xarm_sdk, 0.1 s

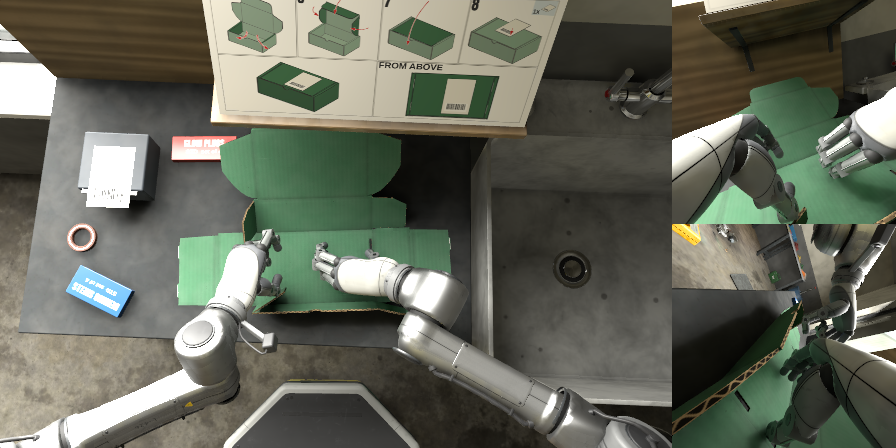R 535 -52 18, 54 15 -83, -10 99 11, 68, tips 12 9 134, 25 93 136, 6 93 135, -11 94 131. L 520 71 64, 23 -39 -89, -97 -4 -23, 23, tips 15 -23 123, 17 -78 123, 6 -47 81, -11 -43 71. Base. Camera 381 -25 1079, 20 0 -98, 1 -100 1
right.set_servo_cartesian([535.4, -52.3, 17.7, 172.3, 33.0, -178.6])
right.set_gripper_position(558)
right.move_thumb(11.8, 9.0, 133.7)
right.move_index(24.8, 93.3, 135.6)
right.move_middle(6.3, 93.3, 135.2)
right.move_ring(-11.5, 94.3, 131.3)
left.set_servo_cartesian([519.7, 70.9, 63.7, -165.4, -23.0, -93.5])
left.set_gripper_position(189)
left.move_thumb(15.1, -23.2, 122.8)
left.move_index(17.0, -78.0, 123.4)
left.move_middle(6.5, -46.9, 80.5)
left.move_ring(-10.7, -43.5, 71.3)
base.move(0.0, 0.0, 0.0)

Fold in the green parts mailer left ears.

right.set_servo_cartesian([535.5, -55.0, 8.7, 174.2, 32.7, -177.6])
right.set_gripper_position(542)
right.move_thumb(11.7, 8.9, 133.1)
right.move_index(28.8, 88.2, 135.6)
right.move_middle(6.3, 93.4, 135.1)
right.move_ring(-11.4, 94.6, 131.3)
left.set_servo_cartesian([504.4, 69.5, 85.3, -166.5, -14.0, -93.2])
left.set_gripper_position(194)
left.move_thumb(15.5, -23.1, 122.5)
left.move_index(17.0, -78.2, 123.4)
left.move_middle(6.5, -46.9, 80.8)
left.move_ring(-10.7, -42.9, 71.0)
